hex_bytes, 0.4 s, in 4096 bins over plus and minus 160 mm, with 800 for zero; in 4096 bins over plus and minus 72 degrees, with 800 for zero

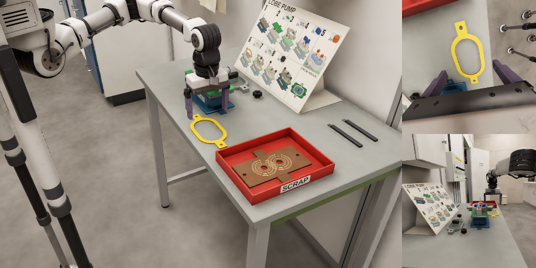R 3 555 893, 0 100 0, -90 0 -43, 105. Camera 633, -2 58 81, 100 3 0

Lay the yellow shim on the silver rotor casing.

7FE7F2A8C8008008000BC
